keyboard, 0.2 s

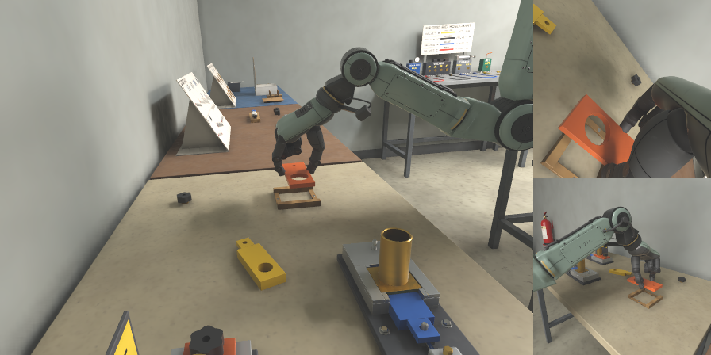R 53 272 771, -5 96 26, -100 -3 -8, 31, tips 20 21 149, 20 89 150, 8 54 76, -13 51 68. Camera 351, -2 35 94, 100 6 0

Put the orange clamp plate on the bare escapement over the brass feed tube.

> d10 r29 s34 x15
